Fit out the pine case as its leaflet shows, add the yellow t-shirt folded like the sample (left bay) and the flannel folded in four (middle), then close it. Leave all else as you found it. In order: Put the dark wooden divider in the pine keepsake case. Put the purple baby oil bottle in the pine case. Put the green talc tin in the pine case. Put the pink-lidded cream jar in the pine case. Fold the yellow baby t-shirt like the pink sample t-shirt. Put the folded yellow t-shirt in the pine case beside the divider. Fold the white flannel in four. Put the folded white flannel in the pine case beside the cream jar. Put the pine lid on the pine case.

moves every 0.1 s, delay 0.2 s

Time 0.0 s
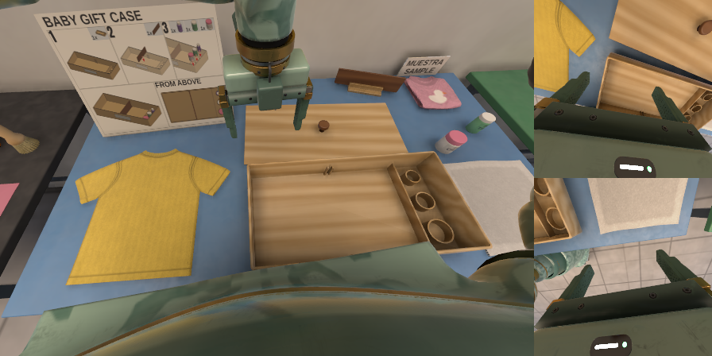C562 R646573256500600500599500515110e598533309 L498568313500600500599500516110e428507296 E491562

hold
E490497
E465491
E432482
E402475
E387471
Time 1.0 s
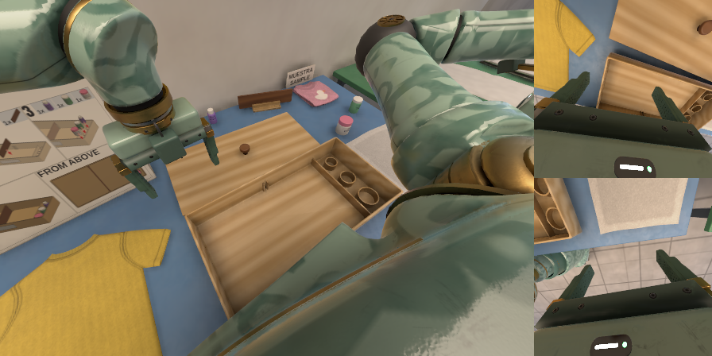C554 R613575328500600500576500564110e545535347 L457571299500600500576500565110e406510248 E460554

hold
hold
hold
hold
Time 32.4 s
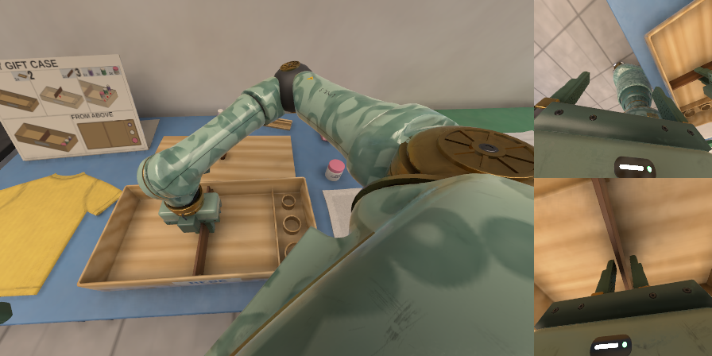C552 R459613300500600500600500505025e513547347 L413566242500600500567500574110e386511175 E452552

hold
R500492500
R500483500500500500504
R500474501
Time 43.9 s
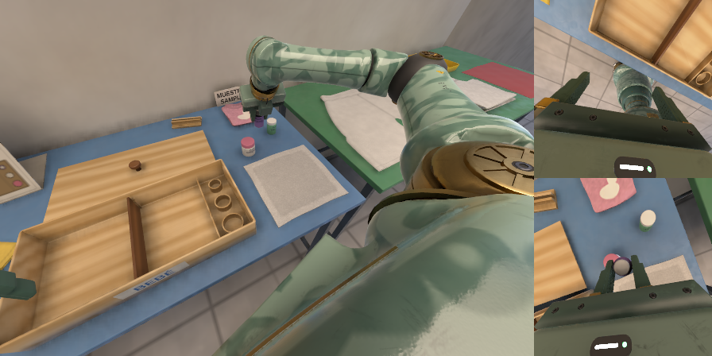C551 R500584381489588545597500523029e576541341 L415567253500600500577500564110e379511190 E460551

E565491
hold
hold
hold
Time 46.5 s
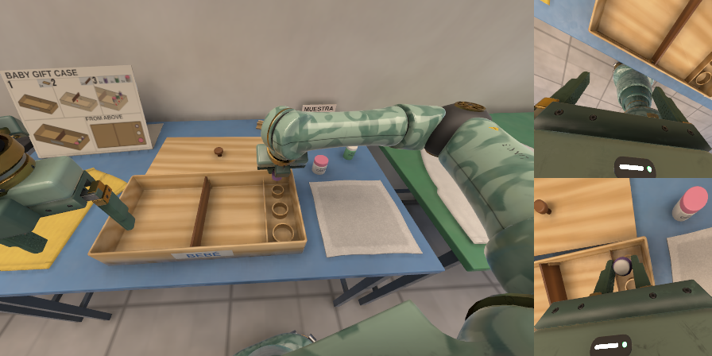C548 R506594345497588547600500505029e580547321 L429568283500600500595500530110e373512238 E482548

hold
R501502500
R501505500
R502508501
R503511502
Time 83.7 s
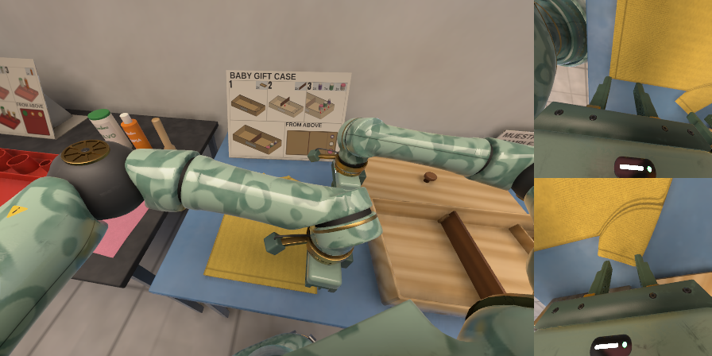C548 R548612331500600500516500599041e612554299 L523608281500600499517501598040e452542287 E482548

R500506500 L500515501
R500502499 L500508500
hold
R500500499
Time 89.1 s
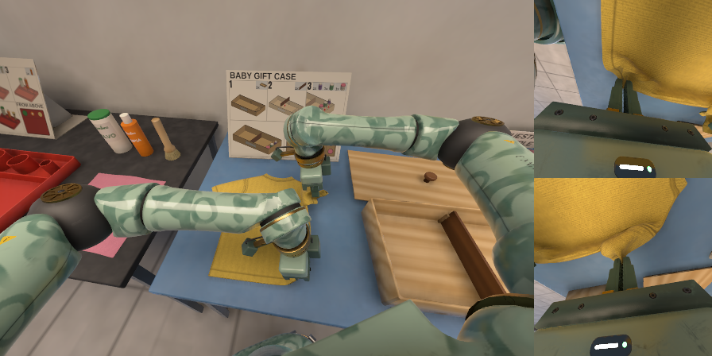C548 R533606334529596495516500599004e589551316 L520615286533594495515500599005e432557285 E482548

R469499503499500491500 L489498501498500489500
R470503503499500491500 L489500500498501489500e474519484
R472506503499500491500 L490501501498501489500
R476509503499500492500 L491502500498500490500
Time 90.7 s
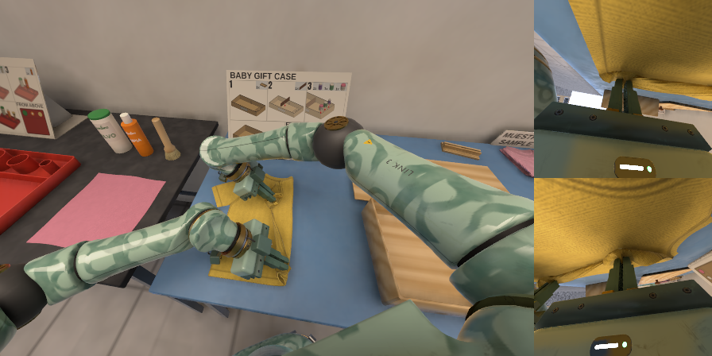C548 R505617338566574490516500599004e531552319 L509618287573567488516500599005e403579264 E482548

hold
hold
L500499499
hold
L501500499
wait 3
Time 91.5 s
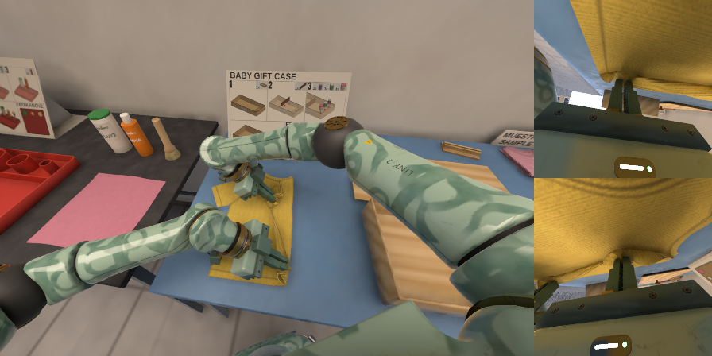C548 R505617338566574490516500599004e531552319 L510618287573567488516500599005e404579264 E482548

hold
R501494499500500503500 L500497499501500503500
R503488499501500505500 L501495500501500506500
R506484499501500507500 L503494499501500508500
R509483499501500508500 L504494499501500509500
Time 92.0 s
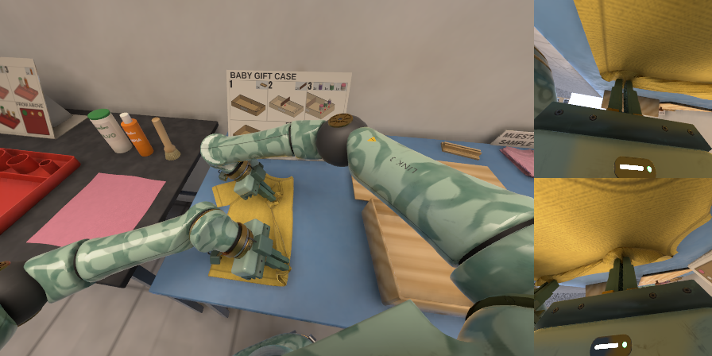C548 R505616337564576490516500599004e533551320 L510618287571569489516500599005e404578265 E482548

R514483498501500509500 L505493499502500510500
R519484498501500509500 L507494499502500512500
R525486496501501510500 L510495498502500512500
R530488496501501511500 L512496498502500512500
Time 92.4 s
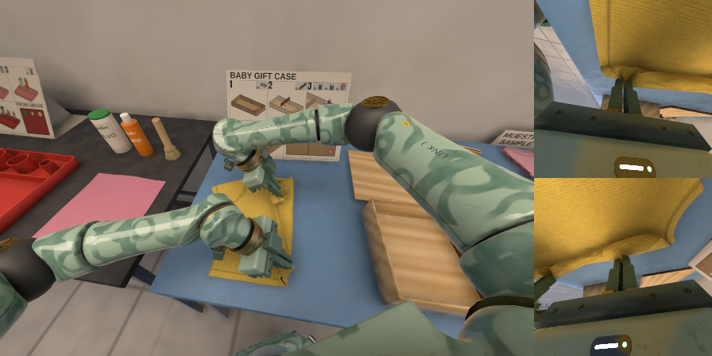C548 R510608337554584492515499599004e546545323 L511615287561579490516500599005e408572271 E482548

R535492495501500511500 L513498498502500513500
R537497495501500511500 L514500498502500514500
R538503495501500511500 L515503498502500514500
R538507495501500511500 L515504498502500513500
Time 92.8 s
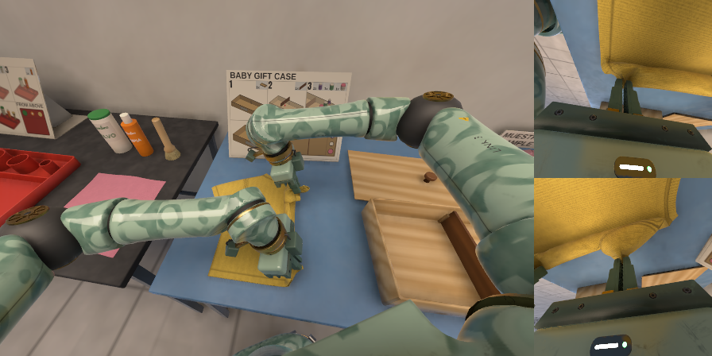C548 R524604335539592495515499599004e569543324 L517614286544589493516500599005e419564280 E482548

R535511495501500511500e552519474 L513506498502500513500
R531515495501500511500e546518472 L512507498502500513500
R526518496502500511500 L510508498502500512500
R521519497502500510500 L508508499502500511500
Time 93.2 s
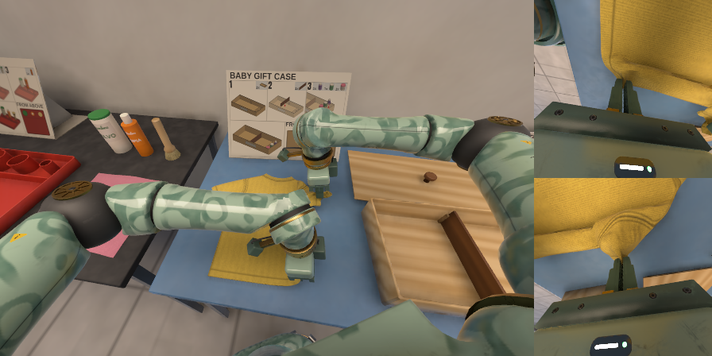C548 R539608333522597497515500599004e593550315 L523617286525597496515501599005e435557285 E482548

R515518498501500509500 L506508499502500510500
R510517498501500509500 L504508499502500510500
R506516499501501508500 L502507499502500508500
R503513499501501506510 L501505499501500506508
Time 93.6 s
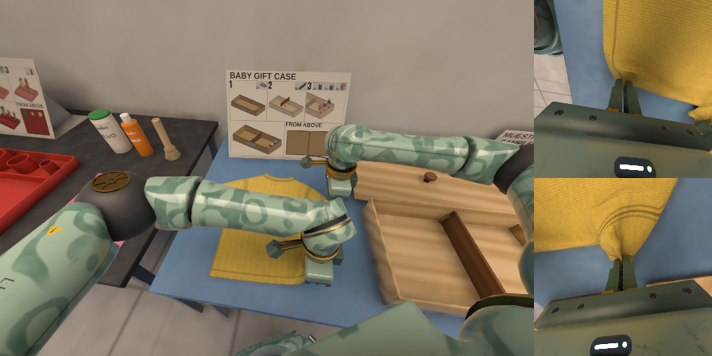C548 R548617332508600499515500599004e608554303 L526620285508600498515500599005e449552286 E482548

R501507499501500503500 L499502498501500504500
R500502499500500501511 L499500496501500502509
R500501499500500500500 L499501494
R500500500500500500509 L499501494500500500509
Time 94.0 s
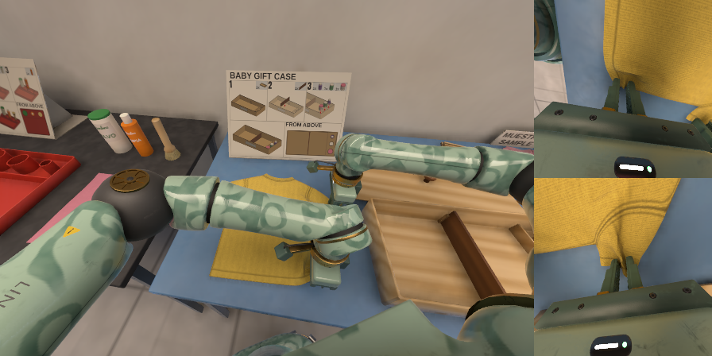C548 R549621332500600500516500599023e612556298 L526622285500600500515500599023e456551286 E482548

L499500494
R499501500500500500509 L499500494500500499509
L499501495
R500500499 L499501495
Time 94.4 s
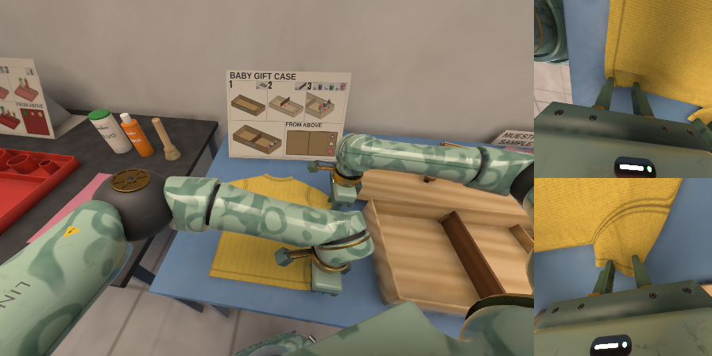C548 R549621332500600500516500599041e612556298 L526622282500600500515500599040e456550286 E482548

hold
hold
hold
R500497499500498500500 L500497500500498500500
R500493499500495500500 L500493499500495500500
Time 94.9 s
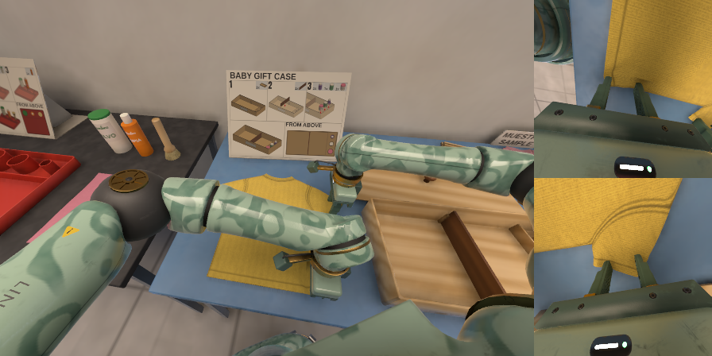C548 R549621332500600500516500599041e612556298 L526622281500600500515500599040e456551286 E482548

R500491500500492500500 L500491499500492500500
R500491500500489500497 L500491499500489500500
R500494500500485500500 L499495499500486500500
R500498501500483500500 L499498499500484500497
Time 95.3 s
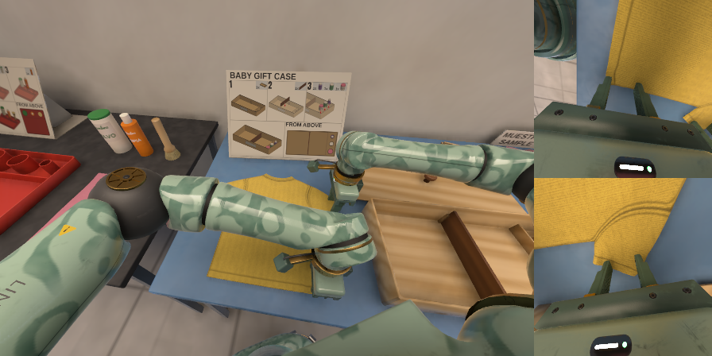C548 R549619331500600500509500600041e613555298 L526620281500600500508500600040e455550286 E482548

R501499501500483500500 L499499499499483500500e498508499
R501499500500484500500 L499499499499483500500
R501499500500484500500 L499499499500483500500
R500499500500483500497 L499499498501483500500
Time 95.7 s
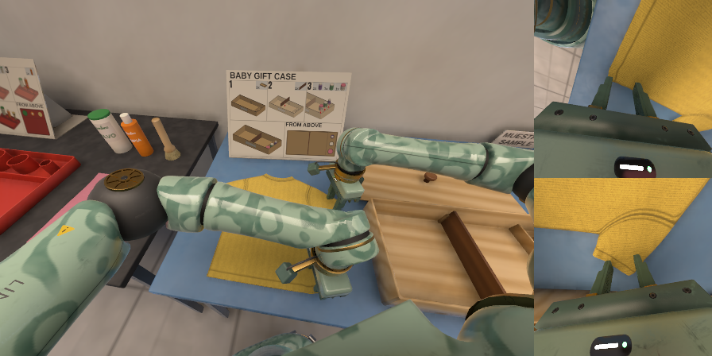C548 R550617332500600500484500599038e613555298 L525618280500600500485500599037e454551286 E482548

R500499500500483500500 L499499498500484500500
R500499500500484500500 L499499499500484500497
R501499500500484500500 L499500499500483500500
R501499500500483501500 L499500498500483500500
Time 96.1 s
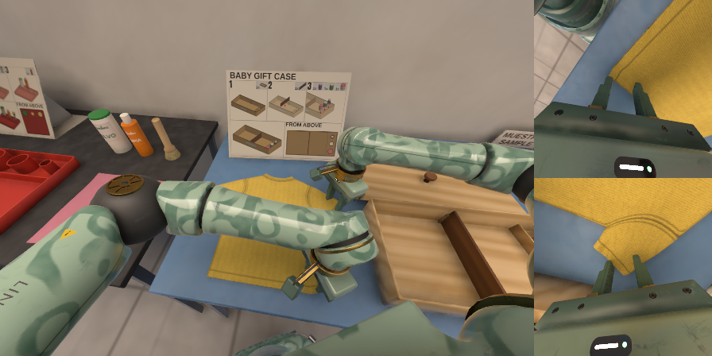C548 R550617332500600500460500591035e613555298 L525618280500600500460500592037e454553285 E482548

R501499501500483501500 L499499498500483500500
R501499501501484500497 L499499499500484500500
R501499500501484500500 L499499499500484500500
R501499500500484500500 L499499498500484500496
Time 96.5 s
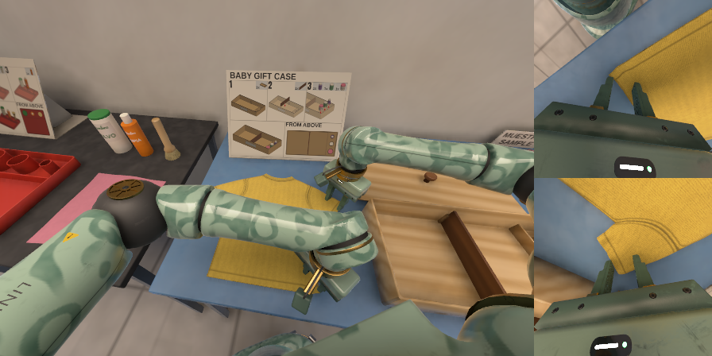C548 R550617332500600500438500578035e613555298 L525618280500600500437500578034e453555285 E482548

R500499500500483500500 L499499498500483500500e499509498
R500499500500483500500 L499499499500483500500
R501499501500483500500 L499500499500483500500
R501499501500484500497 L499499499500484500500
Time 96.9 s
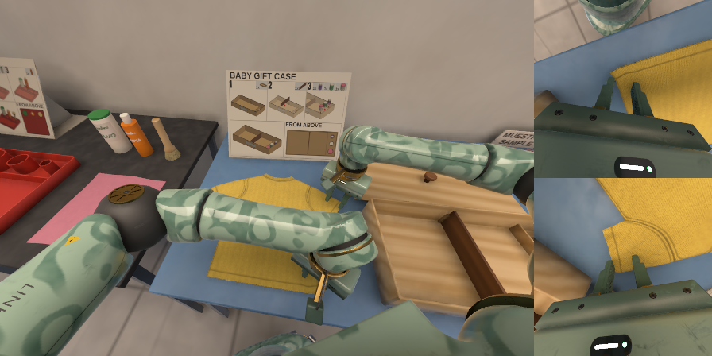C548 R550617333500600500420500560032e613555298 L524618279500600500420500560030e452558284 E482548

R501499500500484500500 L499499498500484500500
R500499500500484500500 L499499498500484500497
R500500500500485500500 L499499499500485500500
R500500500501487500500 L499500499500487500500
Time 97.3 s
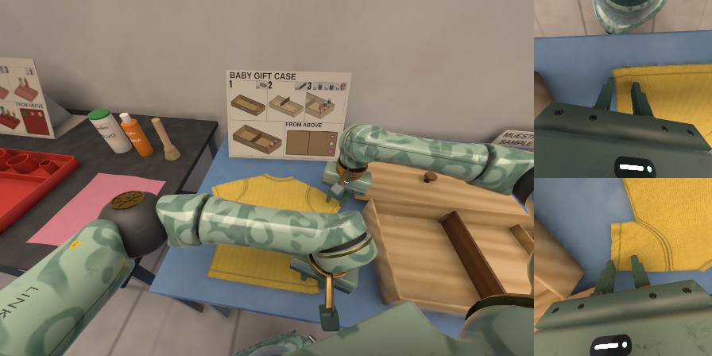C548 R551616333500600500407500537029e613556297 L524617279500600500407500537030e452561284 E482548

R501499500501491500500 L499500499500490500500
R501499500500494500500 L499499499500494500500
R500499500 L500499499500497500500
R499499500500499500500
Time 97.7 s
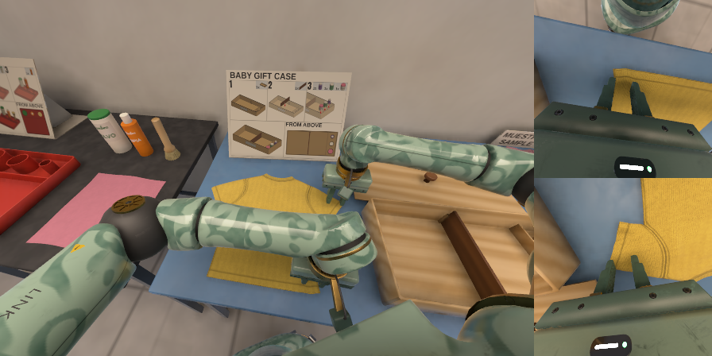C548 R551616333500600500402500519029e613556297 L523617278500600500402500518027e451562283 E482548

hold
hold
R501501499 L500501499
R501502499 L499502499
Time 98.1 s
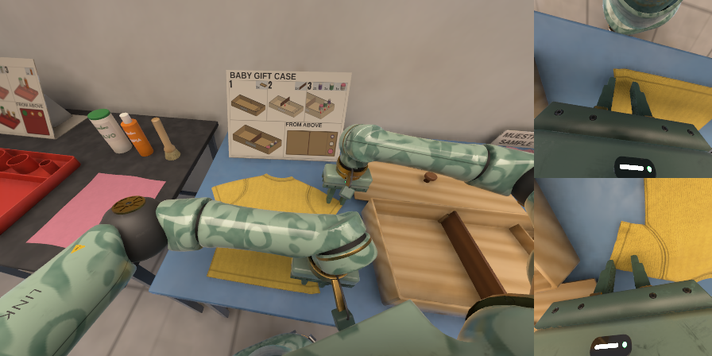C548 R551616333500600500401500516029e613556297 L523617278500600500401500515027e451563283 E482548

R501503499 L499504499
R501505500 L498505499
R501506499 L498506498
R501507499 L498506498
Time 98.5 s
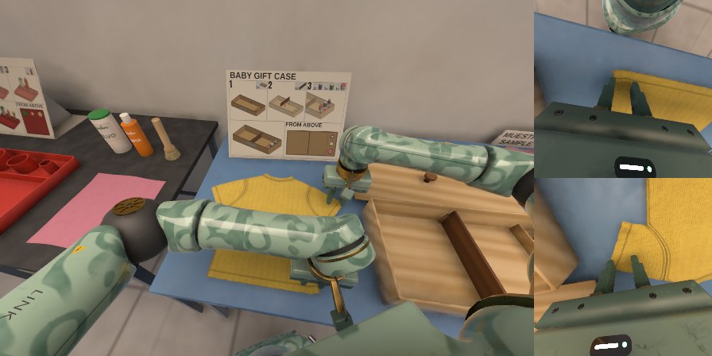C548 R551617333500600500401500516029e613556297 L523619278500600500401500515027e451563283 E482548

R501506499 L498506498
R501505499 L498505498
R501504499 L499503499
R501503499500500501497 L499502499
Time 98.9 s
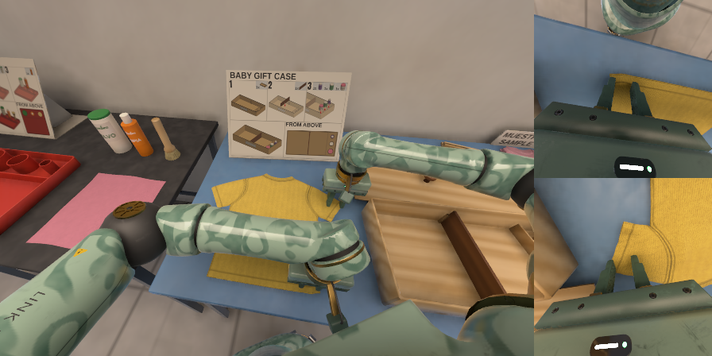C548 R552620333500600500401500516029e613557297 L522621277500600500401500515027e450565282 E482548

hold
R500502500500500500500 L500501500
R500502500 L500501500
hold
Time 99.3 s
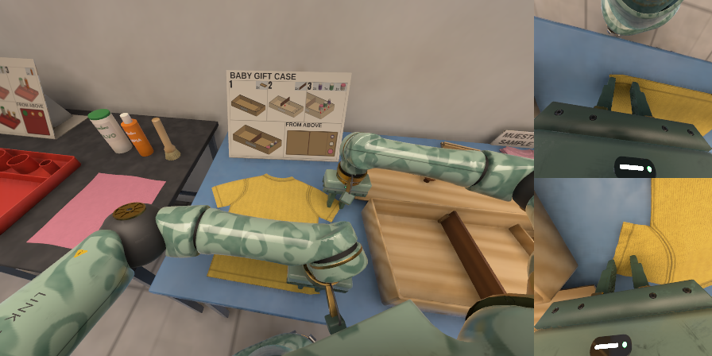C548 R552621333500600500401500516026e614557296 L522622277500600500401500516027e450566282 E482548

hold
R500502499500500500503
hold
R501502500500500500497
hold
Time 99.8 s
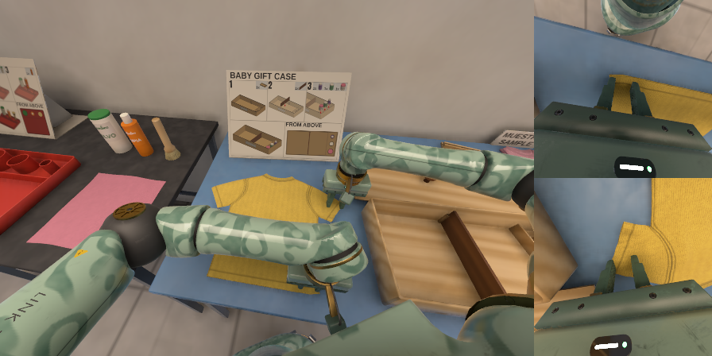C548 R552621333500600500401500516028e614558296 L522622277500600500401500516027e450566282 E482548

hold
hold
R500501499500500500497 L500501500500500500496
R499501500 L499501500
R498502500500500500495 L498501500500500500495
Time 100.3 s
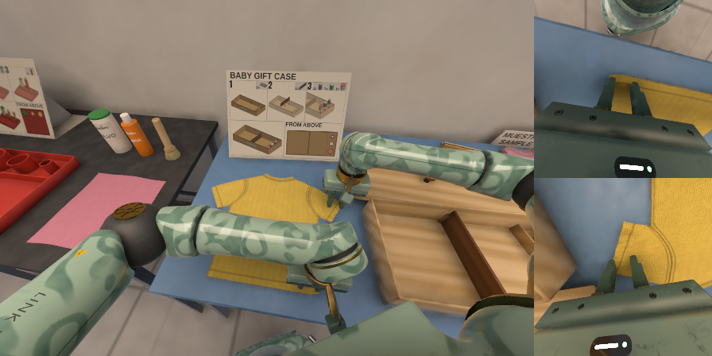C548 R552621333500600500401500515026e614557296 L522622277500600500401500516027e450566282 E482548

R497501500 L497501500
R497501500500500500496 L497501501500500500495
R497502500 L497501501
R497501500500500500493 L496501500500500500493
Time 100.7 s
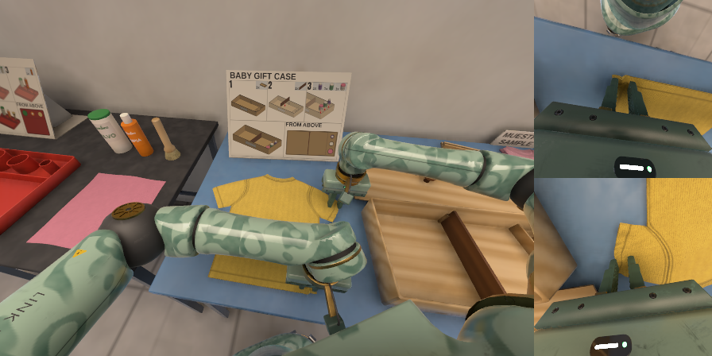C548 R552621333500600500401500515018e613558297 L521622277500600500401500516018e449566283 E482548

R496501500500500500493 L495501500500500500493
R495502500500500500495 L495501501
hold
hold
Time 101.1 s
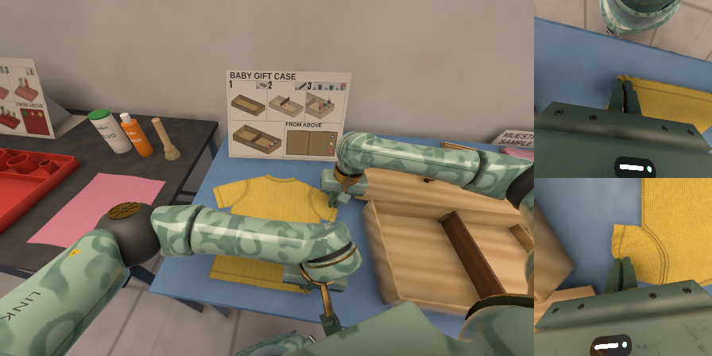C548 R550621333500600500401500515004e612558298 L520622277500600500401500516005e448566283 E482548

R499501500
hold
hold
hold
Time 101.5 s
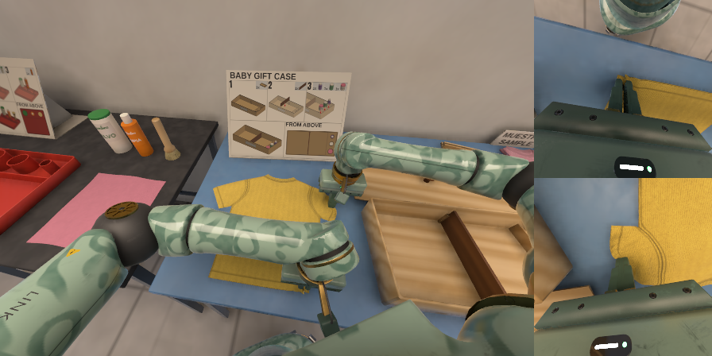C548 R549621333500600500401500515000e612559298 L519622278500600500401500516005e447565283 E482548

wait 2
R501502499500500500518
R502502499500500500528
R503501499
R503501500499500500510
R502502500
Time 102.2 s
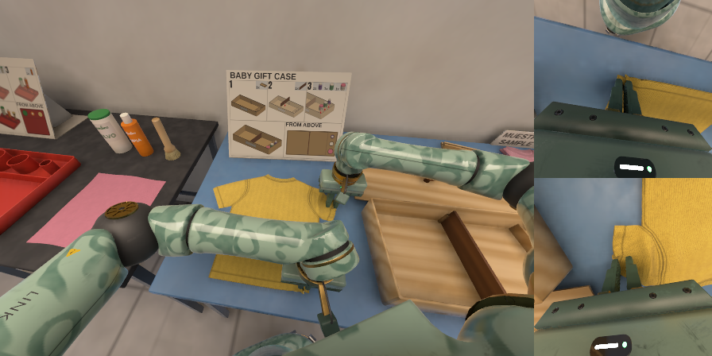C548 R550621333500600501401500515027e612558298 L519622278500600500401500516005e447565283 E482548

hold
R502501499
hold
hold
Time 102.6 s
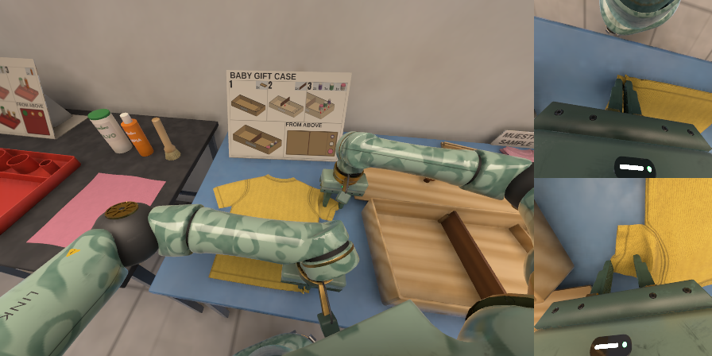C548 R550621333500600500401500515036e612558298 L519622278500600500401500516005e447565283 E482548

hold
R500502500
R500502500500500499496
R499502500
R499502500500500500494
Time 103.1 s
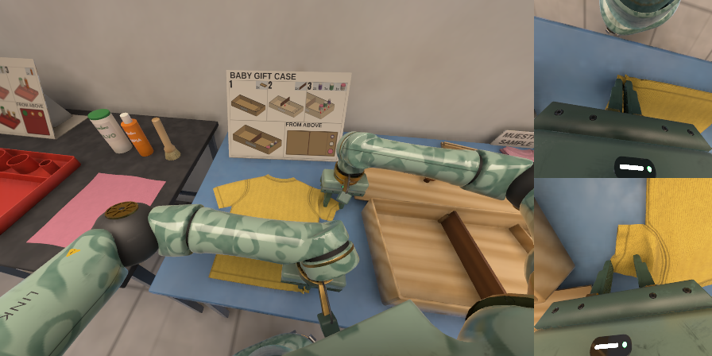C548 R551621333500600500401500515036e612558297 L519622278500600500401500516005e447565283 E482548

R499502500
R499502500500500500495
R498502500
R498502499500501500495
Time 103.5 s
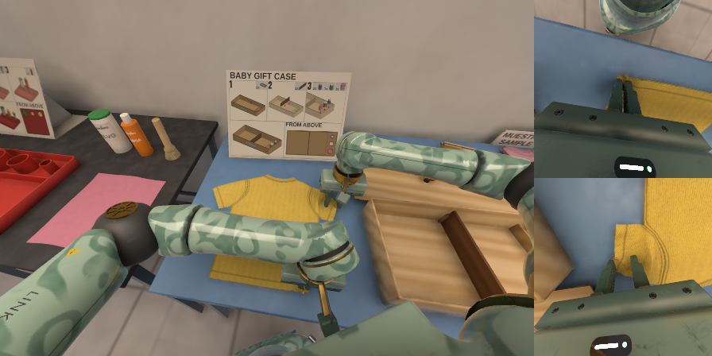C548 R550621333501600500401501515022e612558298 L519622278500600500401500516005e447565283 E482548

hold
R499502500500500500496
R498502500
R498502500500500500493
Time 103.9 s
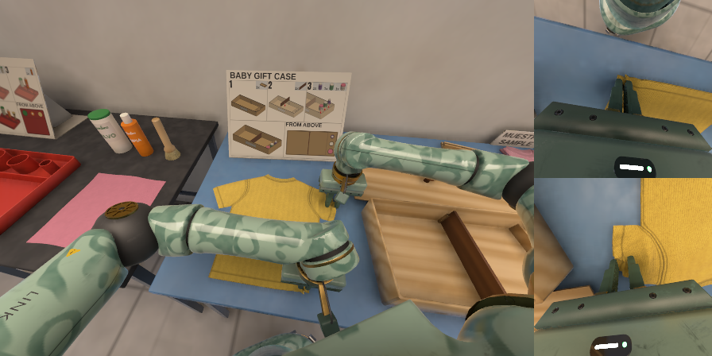C548 R550621333501600500401501516014e612559298 L519622278500600500401500516005e447565283 E482548

R498502500500500500493
R498502500
hold
hold
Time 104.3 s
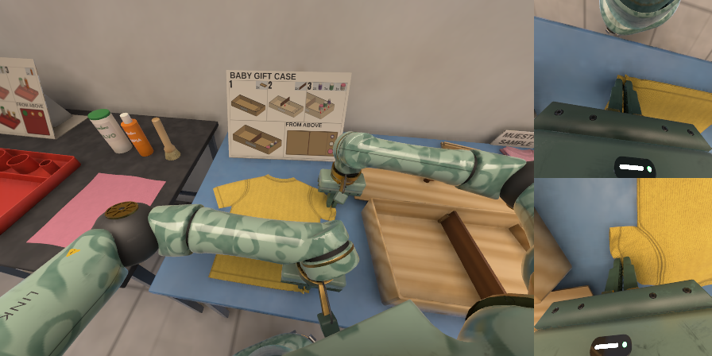C548 R549621334501600500401501516004e611559298 L519622278500600500401500516005e447565283 E482548

hold
R499499500499500498500 L499500500500500498500
R498495500499500496500 L499499500499500496500
R496492500499500495500 L498498500499500494500e488502499
R495489500499500494500 L498497500499500493500
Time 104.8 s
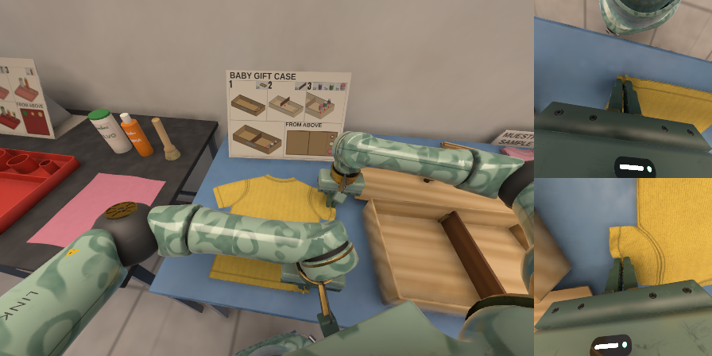C548 R549621334502600500401502516004e610559299 L519622278501600500401501516005e446566283 E482548

R493488501499500493500 L498496500499500493500
R490487502499500493500 L497496500499500492500
R486487502499500493500 L497495500499500491500
R482486502499500492500 L496495500498500491500
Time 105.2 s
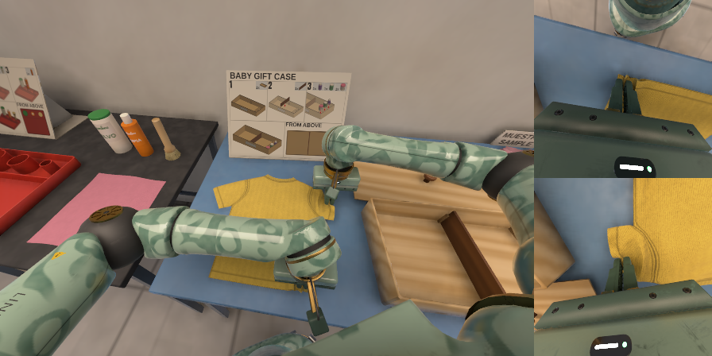C548 R547617334511599498402511516004e605558304 L518621278511599498402511516005e440568282 E482548

R479487502499500491500 L495495500498500490500
R477488503499500491500 L494495501498500490500
R474489504499499491500 L494495501499500490500
R473491504499499491500 L494496501499500489500
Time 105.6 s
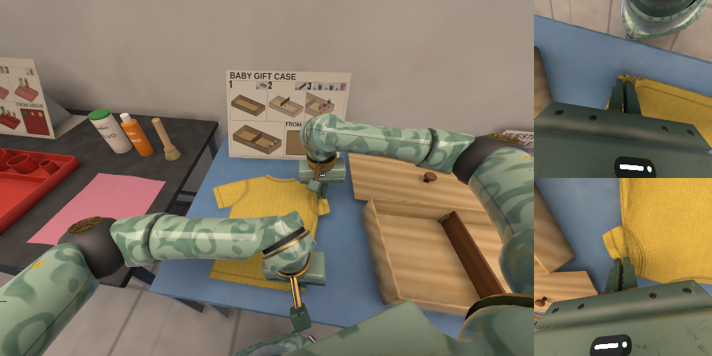C548 R539611335522597496404523516004e594555313 L517619278525597496404525515004e431572279 E482548

R472494504499500491500 L493497501498500489500
R472496504499500491500 L493497500498500490500
R474499503499500492500 L493498500499500490500
R476501502499500492500 L494499501499500490500
